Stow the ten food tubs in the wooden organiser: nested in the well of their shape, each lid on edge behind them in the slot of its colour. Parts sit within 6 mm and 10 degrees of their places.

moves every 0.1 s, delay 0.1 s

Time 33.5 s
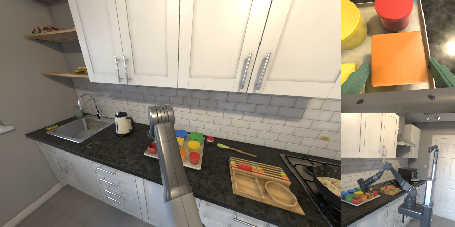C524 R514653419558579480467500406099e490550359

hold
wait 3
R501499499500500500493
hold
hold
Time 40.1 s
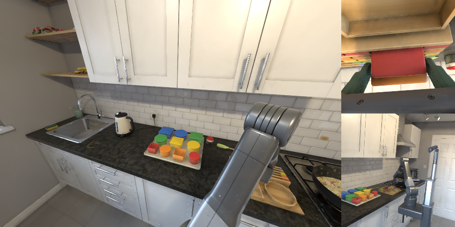C524 R623655392526561575406500533089e569537321

hold
hold
hold
R499499499
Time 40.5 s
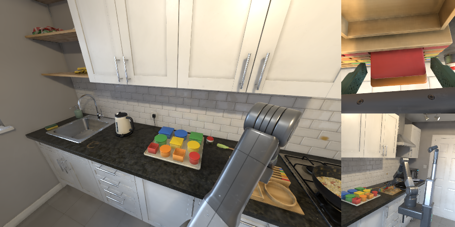C524 R623655392526561575406500533108e569537321

hold
hold
hold
R497490495
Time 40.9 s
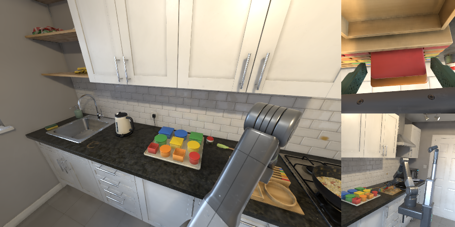C524 R623655392526561575406500533108e569537321

R495480490
R493468485
R489464486500499500500
R472471502499491500500
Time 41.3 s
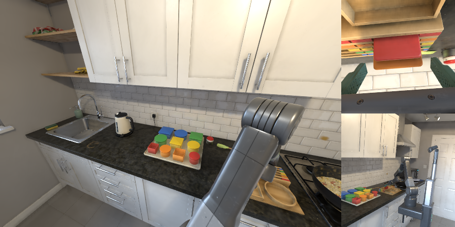C524 R621646387526561575406500533108e563532316

R453483520498482500500
R441492531496473500500
R436497534494467500500
R434499534491463500500
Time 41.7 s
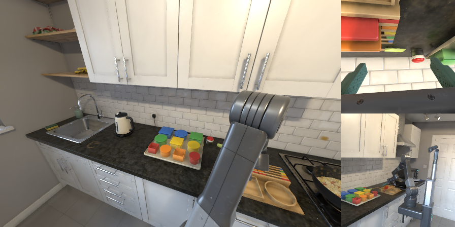C524 R601639396503564577400501504108e553527316

R434500532488462499500
R435500531484462498500
R436501529482464496500
R439501528480466492500
